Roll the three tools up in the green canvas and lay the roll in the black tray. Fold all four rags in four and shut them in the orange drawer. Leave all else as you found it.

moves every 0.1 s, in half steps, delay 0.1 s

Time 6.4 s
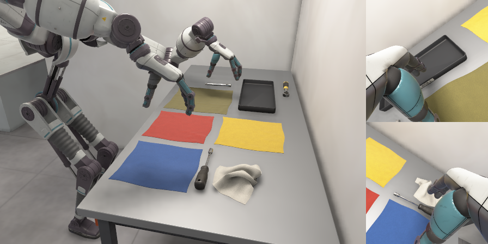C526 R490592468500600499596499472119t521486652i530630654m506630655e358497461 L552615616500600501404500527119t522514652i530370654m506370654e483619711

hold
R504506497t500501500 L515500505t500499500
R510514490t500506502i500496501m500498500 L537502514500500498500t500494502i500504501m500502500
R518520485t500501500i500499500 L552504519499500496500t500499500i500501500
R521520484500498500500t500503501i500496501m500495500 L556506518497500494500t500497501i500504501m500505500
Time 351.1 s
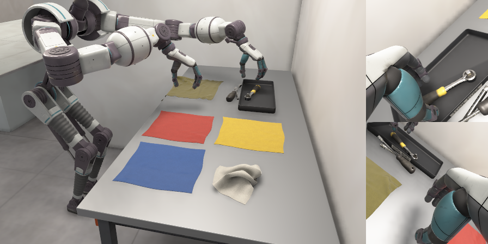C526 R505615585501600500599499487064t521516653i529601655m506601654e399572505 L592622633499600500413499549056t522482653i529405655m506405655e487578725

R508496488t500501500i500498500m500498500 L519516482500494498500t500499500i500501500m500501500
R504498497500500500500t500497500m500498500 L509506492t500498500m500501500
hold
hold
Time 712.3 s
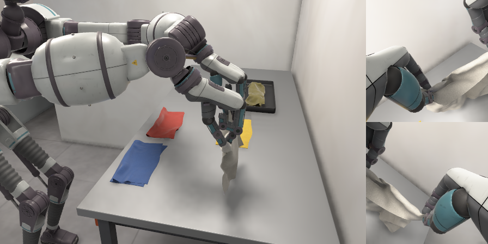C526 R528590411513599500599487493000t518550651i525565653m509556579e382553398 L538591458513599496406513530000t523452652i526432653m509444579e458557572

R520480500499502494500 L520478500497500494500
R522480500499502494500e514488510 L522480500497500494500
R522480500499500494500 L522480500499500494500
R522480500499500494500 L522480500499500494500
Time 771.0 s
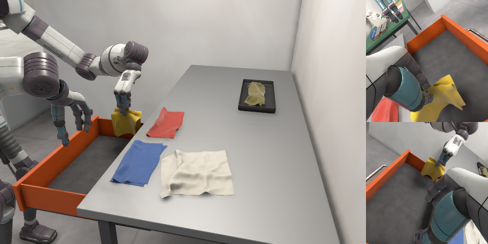C526 R418610454499600500523500597069t521513653i530603655m505603654e309549397 L441632545502600499523500597000t522450652i524430654m509444579e376612644

R492498491 L497532496
R492498491 L497530496500500498500
R494498491 L499528496
R493498493 L499526494499500496500
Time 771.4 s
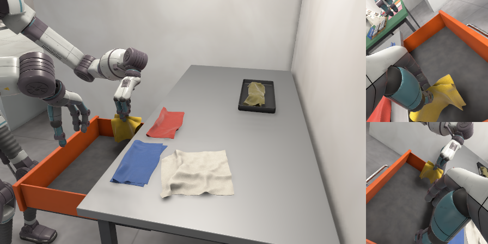C526 R416609452499600500523500597069t521513653i530603655m505603654e308549397 L440639544503600499523500597000t522450652i524430654m509444579e374615644

R493498493 L501526492499500496500
R495496493 L502524491499500496500
R497498494 L502522491499500496500
L502520489499500496500
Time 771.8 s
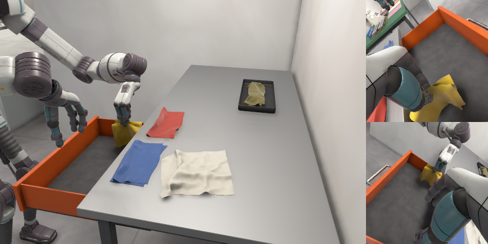C526 R415609451499600500523500597069t521513653i530603655m505603654e306549396 L441644542505600499523500597000t522450652i524430654m509444579e372616644

L501518486501498496500
L501516482505498495500
L500514478509500494500
L500512476509500492500
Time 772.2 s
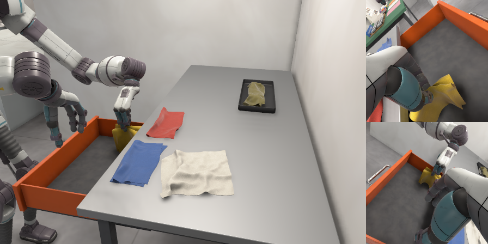C526 R415609451499600500523500597069t521513653i530603655m505603654e306549396 L441648540508600500523498597000t522450652i524430654m509444579e372617642

L499512474509498492500
L499514472509498494500
L499514472509500494500
L499512474507500495500
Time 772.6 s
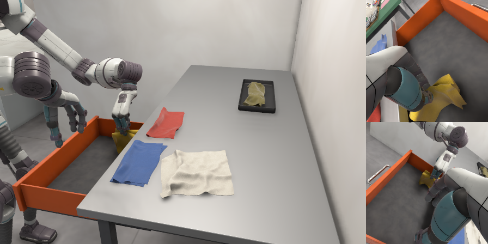C526 R415609451499600500523500597069t521513653i530603655m505603654e306549396 L441651534513599507522490597000t522450652i524430654m509444579e373617637

L499508484
L501502494502500498500
hold
hold
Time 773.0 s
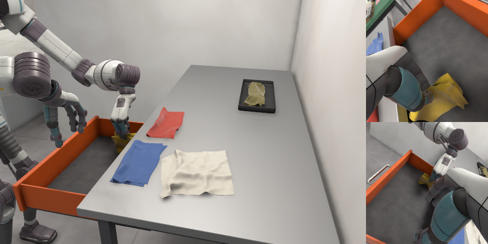C526 R415609451499600500523500597069t521513653i530603655m505603654e306549396 L441653531515598511521486597000t522450652i524430654m509444579e374617634

hold
hold
hold
hold
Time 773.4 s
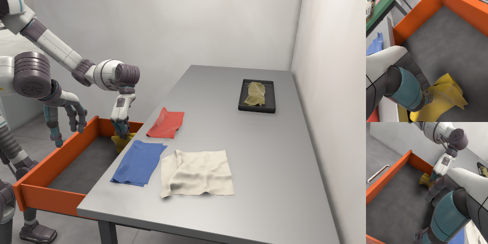C526 R415609451499600500523500597069t521513653i530603655m505603654e306549396 L441653531515598511521486597000t522450652i524430654m509444579e374617634

hold
L498508488506498499500
L497516474509498496500
L498520466513498496500
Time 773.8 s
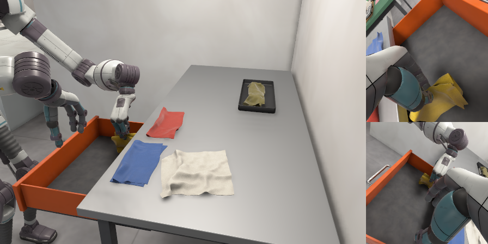C526 R415609451499600500523500597069t521513653i530603655m505603654e306549396 L441653531515598512521485597000t522450652i524430654m509444579e375617633

L498518466513498494500
L498516468513498494500
L497516470511498496500
L497516472511498496500
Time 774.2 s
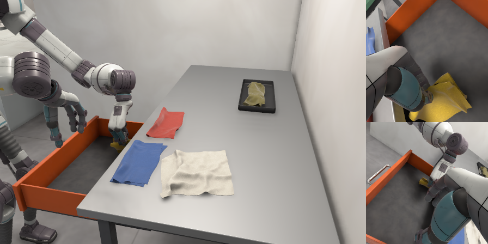C526 R415609451499600500523500597069t521513653i530603655m505603654e306549396 L441657524519596521519475595000t522450652i524430654m509444579e377617626

L497518472513498494500
L497518470513500494500
L497518472513498496500
L497518474511498496500
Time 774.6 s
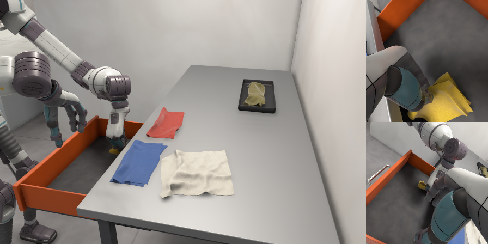C526 R415609451499600500523500597069t521513653i530603655m505603654e306549396 L441661519522593530517466593000t522450652i524430654m509444579e379616619

L497518474511498496500
L497518474512498498500
L495518474514498497500
L496518476514500497500
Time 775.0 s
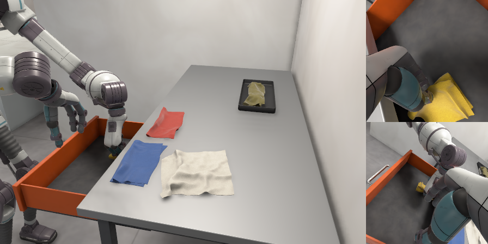C526 R415609451499600500523500597069t521513653i530603655m505603654e306549396 L440665514523589539514458589000t522451652i525430654m509444579e380615611

L496518476514500497500
L498518478512498498500
L496518480512498498500
L498510488
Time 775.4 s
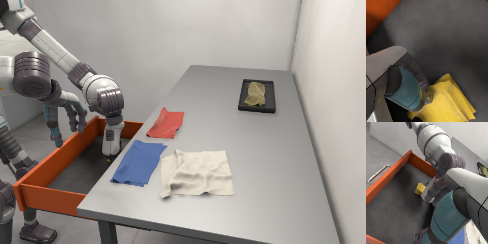C526 R415609451499600500523500597069t521513653i530603655m505603654e306549396 L440668509524585547513449585000t522451652i525430654m509444579e381613602

L499502494
hold
hold
hold
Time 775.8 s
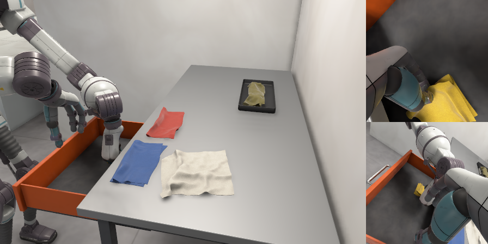C526 R415609451499600500523500597069t521513653i530603655m505603654e306549396 L439670508524583550512446583000t522451652i525430654m509444579e381613599

hold
L501500506t501483494i503517494m500501501
L502498510t500492497i501509497m500500502
L502498512t499505500i499497500m500500507
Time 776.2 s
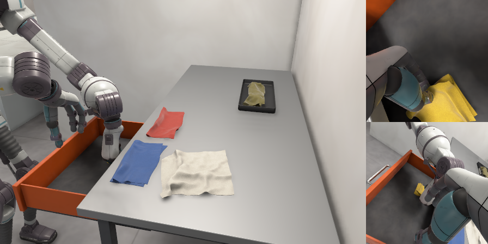C526 R415609451499600500523500597069t521513653i530603655m505603654e306549396 L440670509524583550512446583000t522451652i525430654m509444579e381613600

L501498508t499507501i499496501m500501508
L501498506t499511501i499492501
L500496502t500507501i499495501m499500503
L500494502t500507501i499494501m499500503
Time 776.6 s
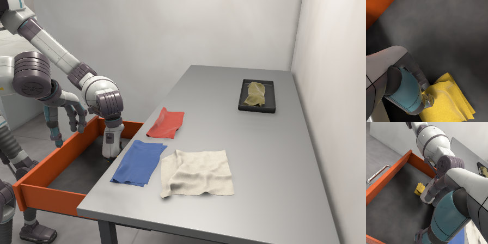C526 R415609451499600500523500597069t521513653i530603655m505603654e306549396 L440669510524583550512446584004t521459653i524424655m509445587e381613602

L500494500t500502500i500498500
L499494496t500504500i499496500m500500503
L498492488t500501500i500500499m500500503
L496490480t500503500i499497500
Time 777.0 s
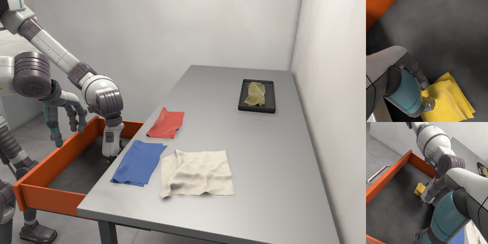C526 R415609451499600500523500597069t521513653i530603655m505603654e306549396 L440668510524583550512446584011t521464653i523420655m508445591e382613602

L498488476t500501500i500498500
L497488474t500505500i499495500
L495486474t500502500i500498500
L494484481t500504500i499496500
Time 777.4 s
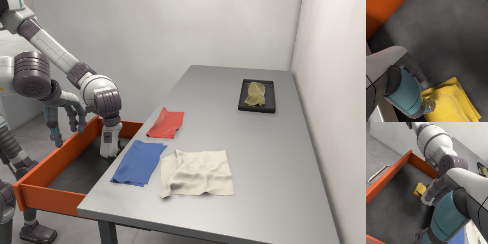C526 R415609451499600500523500597069t521513653i530603655m505603654e306549396 L439665505524583550512446584016t521467653i523417655m508445592e382612598

L498482488t501501500i500498500
L499478494496500503500t500505500i499495500
L500474500492500503500t500501500i500499500
L499470506491500506500t500504500i499496500
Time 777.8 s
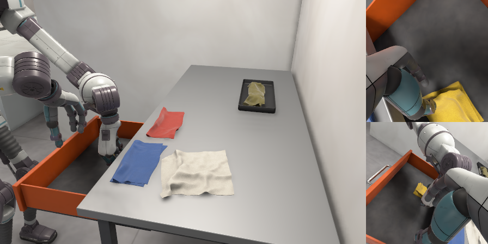C526 R415609451499600500523500597069t521513653i530603655m505603654e306549396 L438661502523584549513448584021t521471653i522413655m508445592e383611595

L496470509491502506500t500502500i499499500
L494464511491502506500t500505500i499495500
L492460514491500506500t500501500i500499500
L491456516491500506500t500504500i499496500
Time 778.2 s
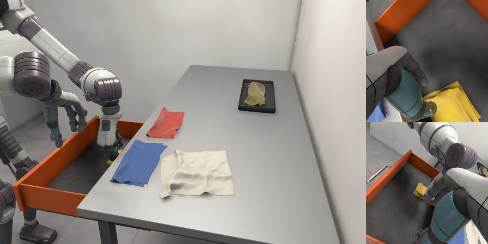C526 R415609451499600500523500597069t521513653i530603655m505603654e306549396 L437654504521588542515454588026t521474653i522410655m508445592e383611599

L489456518491502506500t500501500i500499500e512490532
L488452523491502508500t500505500i499496500e524478544
R500500500 L491446526491500508500t501501500i500499500e530470551
L490446532491500508500t501504500i500496500e521478547
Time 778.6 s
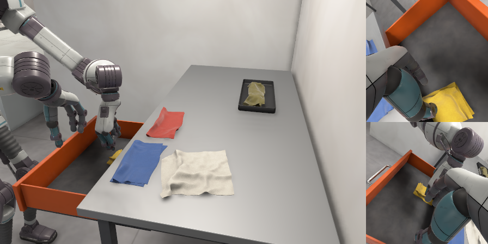C526 R415609451499600500523500597069t521513653i530603655m505603654e306548396 L435645508517592536518461590030t521477653i522407655m508445592e386609606

L490446532493500505500t500505500i500495500
L492466522495500505500
hold
hold
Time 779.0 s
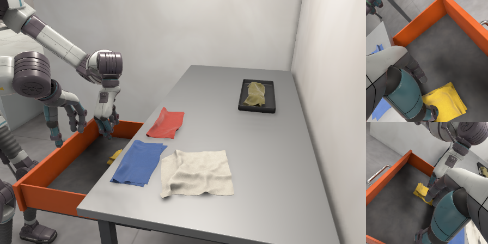C526 R415609451499600500523500597069t521513653i530603655m505603654e306549396 L433636513515594531519466592037t521482653i522402655m508445592e388606615

hold
hold
hold
Rt500499500i499502500m500499500
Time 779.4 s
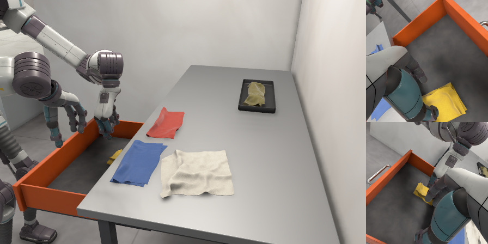C526 R415609451499600500523500597069t521513653i530603655m505603654e306549396 L433636512514594532519466592038t521482653i522402655m508445592e388606615

Rt500493501i498508501m500488497
Rt500484501i495514501m501464476
Rt500479499i493520499m502456454
Rt500481497i494518497m503468451
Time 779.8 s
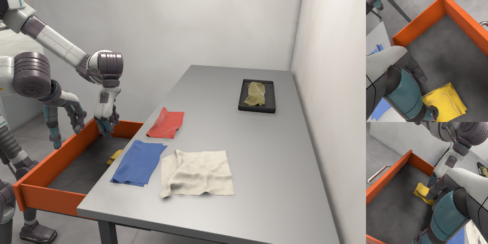C526 R415609451499600500523500597074t521501654i526615656m506575639e306549396 L433636512514594532519466592038t521482653i522402655m508445592e388606615

hold
Rm501497487
Rt501498500m500499493
Rm500501494
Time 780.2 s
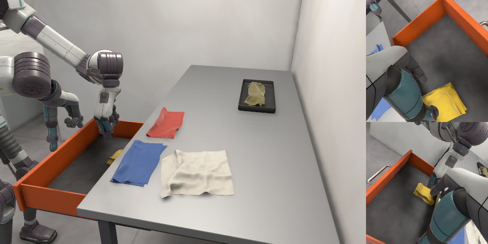C526 R415609451499600500523500597085t521486651i522630653m508554598e306549396 L433636513514594532519466592038t521482653i522402655m508445592e388606615

hold
R502500500t500504501i500498501 L502496502t500501500i500499500
R506500501t500503501i500497501 L504480513496500503500
R513502502t500510503i500489503m500500497 L509466525492500503500
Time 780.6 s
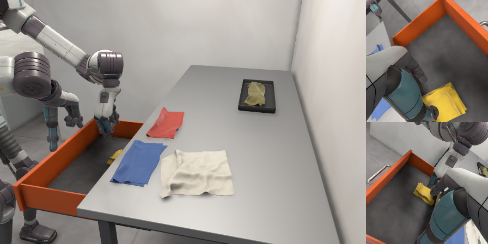C526 R415609451499600500523500597083t522488652i522629653m508555593e306549396 L433635513514594531520466592039t521482653i522402655m508445592e388606615

R517502503500498500500t500504501i500499500m500499500 L514460530491500504500t500502500i500498500
R519504505t500504500i499500500m500500501 L513462528491500504500
R521504504t499502499i499501498m500500502 L515462528493500505500t500502500i500498500
R521506504t500503499i500499499 L517468527493500505500
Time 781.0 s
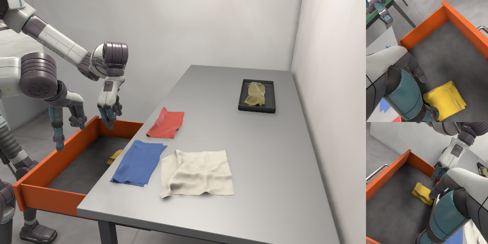C526 R418609451499600500523500597073t522494654i521621655m508554592e309549397 L435627518512596525520473594041t521484653i522400655m508445592e389605620

R521506506t499504500i500497500 L517472527491502506500t500502500i500498500
R523506506t500505500i500496500 L517478527491500504500
R525506506498498498500t500506500i500495500 L519484527492500503500t500502500i500498500
R526506507t500505500 L519490527492500503500
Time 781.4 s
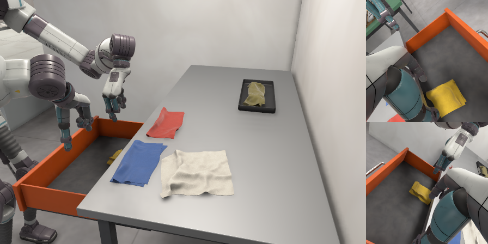C526 R423611452499600500523500597065t521500653i521616655m508554593e313551399 L439622524509598519521480596044t521486653i522398655m508445592e389604625

R527508505t500501500i501500500e526500511 L523496526492500503500
R528510507500500500500t500507501i500494501m500500498e528500511 L525500524494500503500
R530510509t500502500i500499500m501500500 L526500522496500503500
R532512510t500502500i500497500m500500501 L528500521496500503500
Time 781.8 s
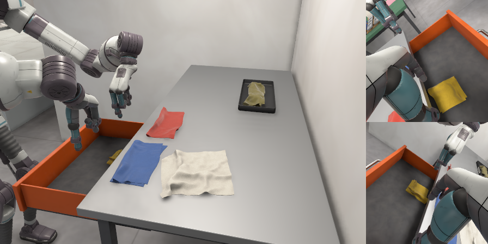C526 R429612454499600500522500598057t521505654i522612655m508555592e319551401 L443621529507599514522485596045t521487653i522397655m508445592e389603628

R536510510t500498499i500502499m500500501 L535498522496500503500
R537512512t500505500i500496500m500500499 L538502521496500503500
R537516514t500501500i500500499m500500499 L540504519496500501500
R539516513498500500500t500502500i500497500m500500501 L544502518496500501500
